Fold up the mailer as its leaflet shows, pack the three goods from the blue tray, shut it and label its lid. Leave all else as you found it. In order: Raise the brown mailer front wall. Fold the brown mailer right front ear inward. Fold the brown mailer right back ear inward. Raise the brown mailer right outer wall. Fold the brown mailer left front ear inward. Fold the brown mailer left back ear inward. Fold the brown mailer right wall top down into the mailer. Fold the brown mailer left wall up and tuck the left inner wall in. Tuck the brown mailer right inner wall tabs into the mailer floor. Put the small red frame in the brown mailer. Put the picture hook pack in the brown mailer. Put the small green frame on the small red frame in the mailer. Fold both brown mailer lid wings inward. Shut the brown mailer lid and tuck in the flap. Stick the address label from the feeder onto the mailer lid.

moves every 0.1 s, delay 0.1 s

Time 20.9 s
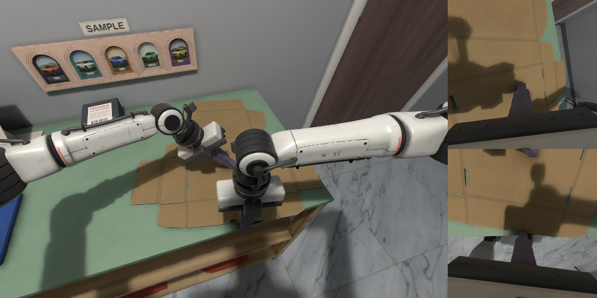C550 R513629296502599489599500511000e586550302 L508629343559580510580441507000e410564291 E498550

R499483518497501500500 L500518487
R499488512502501500500 L500518491
R500495497505500500500 L499517495
R502503487507500501500 L499517498
R502510486507500501500 L498517500e508501503
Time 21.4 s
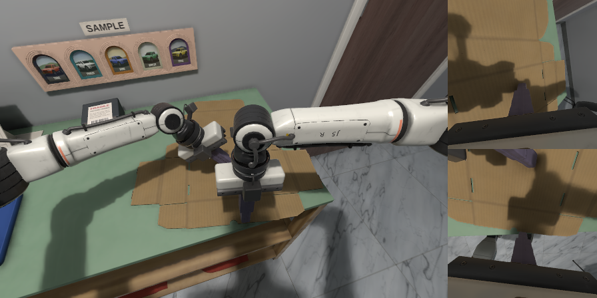C550 R513623298502599485599499510000e586547302 L508629343559581508580441508000e411564291 E498550

R501517490506500501500 L498517501
R501520495504500501500
R501516501503500500500
R500509507503500500500 L499517500
R499504512503500500500 L499517497
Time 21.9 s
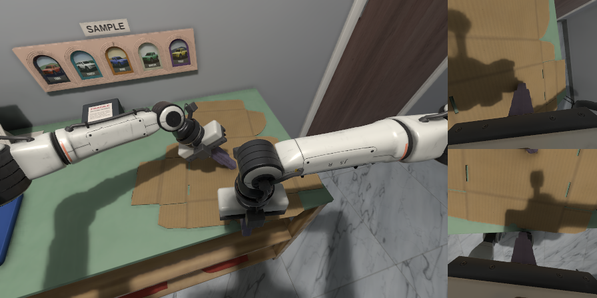C550 R514630294501600496599499510000e587551301 L508629343559581506580441509000e412563292 E498550

R499502517505500501500 L499517494
R499497517509500501500 L499517493
R499491515513501501500 L500517492
R498486517516501502500
R498485517518500502500 L500518492
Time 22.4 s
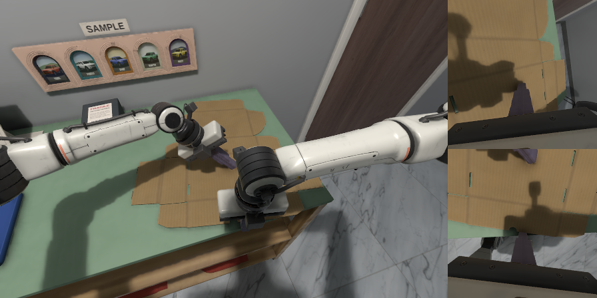C550 R513629297500600507599499510000e587550302 L508629343559581508580441508000e411563291 E498550

R500486510517500501500 L499517493
R499484511516500502500 L499517495
R498485515514500502500e495491503
R498486519512500501500 L499517496
R499490522509500500500 L499517497
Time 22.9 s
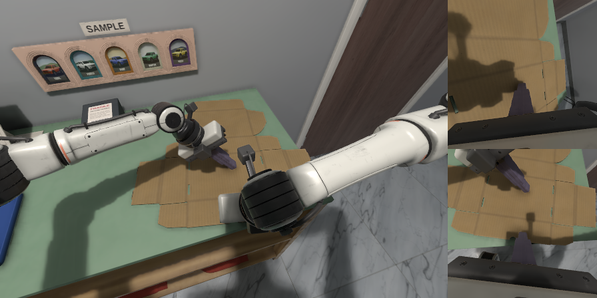C550 R512621304496593537600500510000e585545303 L508629343559581508580441508000e411563291 E498550

R499494524507500501500
R498498526506500501500
R498501527505500500500
R498505527
R498508526
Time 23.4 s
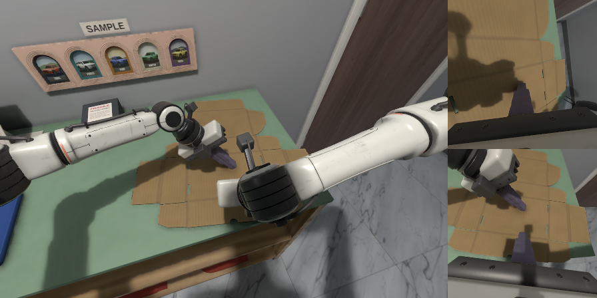C550 R511617317496587550600499510000e585543303 L508629343559581507580441508000e411563291 E498550

R498512522
R499514518
R499511512
R499508507
hold
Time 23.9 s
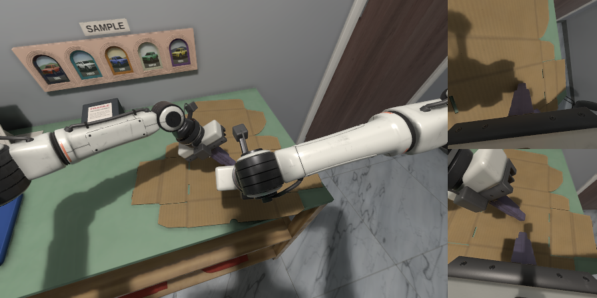C550 R510623327496587550600499510000e585544303 L508629343559581507580441508000e411563291 E498550

hold
hold
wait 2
R501502502
hold
hold
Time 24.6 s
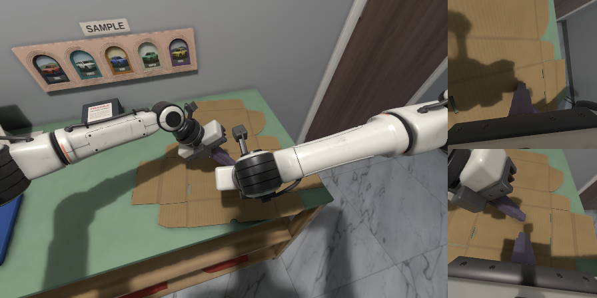C550 R510624328496586550600499510000e585545303 L508629343559581507580441508000e411563292 E498550

hold
R502496485492500500500
R504491469485500499500
R505491464482500498500
R504496464481500498500
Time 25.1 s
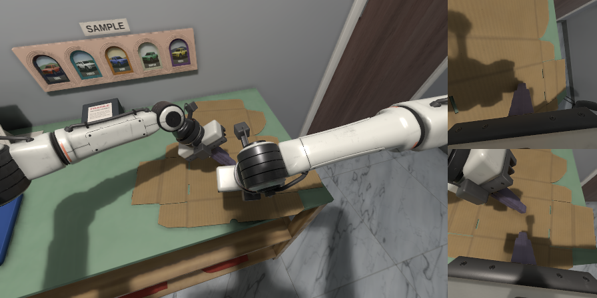C550 R511621319496593538600500510000e587543303 L508629343559581507580441508000e411563292 E498550

R504505465481500498500
R504514466481500498500
R504520467481500498500
R503521469483500499500 L499517498
R502519479488500499500 L499517499
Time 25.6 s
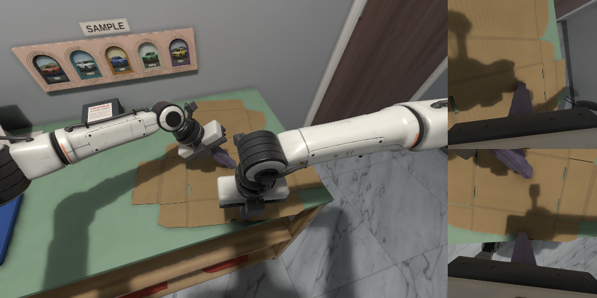C550 R514626300500600504599500510000e588545302 L508629343559581507580441508000e411563292 E498550

R502515490493500499500 L500517501
R501510498
R500505503
R499504509 L500517497
R499504515 L501517493
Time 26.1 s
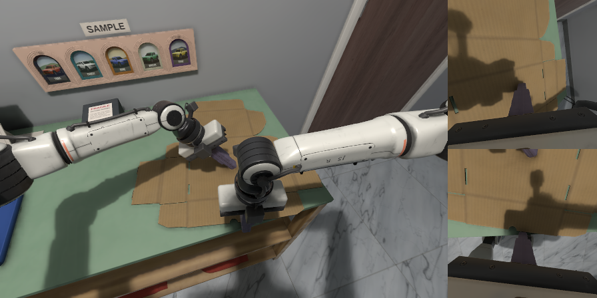C550 R514631296501600495599499510000e587549302 L508629344558581506581441508000e412563292 E498550

R499503517 L501517490
R499502516 L501517488
R499500516
R499497516503501501500
R499491517501501500500
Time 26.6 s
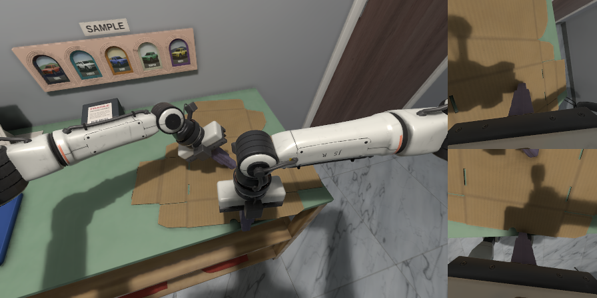C550 R514630296501600491599499511000e587549302 L508629343558581509580441507000e411563291 E498550

R499486518499501500500
R498484519498501500500
R498484518498501500500 L501518489
R499488512 L501518492
R500495503506501501500 L500517496
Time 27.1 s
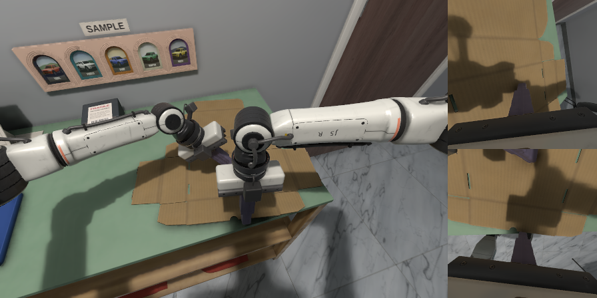C550 R513623300502598483600500510000e586546302 L508629343558581509580441508000e411563291 E498550

R502504488507500501500 L500517499
R502511486507500501500 L499517501
R501518490506500501500 L499517502
R501521496505500500500
R500516502503500500500
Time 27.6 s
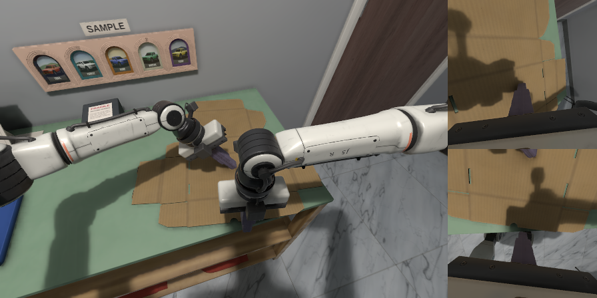C550 R514628294501600494600500510000e588547302 L508629344558581506580441509000e412564292 E498550

R500509507503499500500 L500517501
R500504512503500501500 L500517498
R499503517505500501500 L500517495
R499498518509500501500 L500517494
R499492514513500501500 L501517493
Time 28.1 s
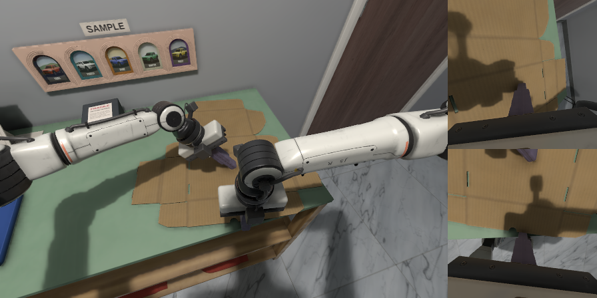C550 R514631297500600500599500511000e587549302 L508629343558581507581441508000e412564292 E498550

R499487516516501502500
R498485518518501502500 L501518493
R498484521519501502500 L500518494
R497483523519500502500 L500518494
R497483527517500502500 L500518495
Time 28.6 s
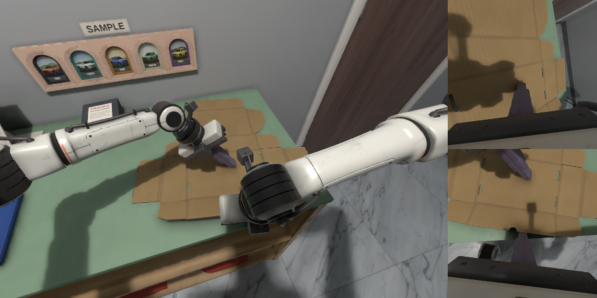C550 R514624300498596527599499510000e587546303 L508629344558581508580441508000e412564292 E498550

R497485527514501502500
R498488528511501501500 L500517496
R498493528509500501500
R498497529507500501500 L500517497
R499499531506500500500
